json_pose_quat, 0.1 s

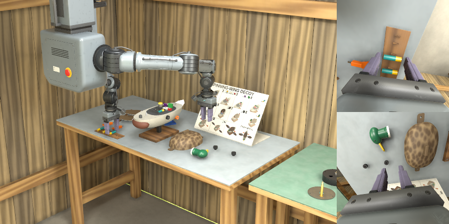R 537 -400 982, 0 0 -100, 0 100 0, 33. L 341 151 830, 0 0 -100, -100 -3 0, 65. Base. Camera -1512 -1988 1941, 70 63 -34, 67 -74 -1
{"right": {"position": [0.537, -0.400, 0.982], "rotation": [0.001, -0.002, -1.000, 0.000], "gripper": 0.033}, "left": {"position": [0.341, 0.151, 0.830], "rotation": [0.002, -0.717, 0.697, -0.001], "gripper": 0.065}, "base": [0.000, 0.000, 0.000]}

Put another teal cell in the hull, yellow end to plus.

{"left": {"position": [0.341, 0.151, 0.829]}}
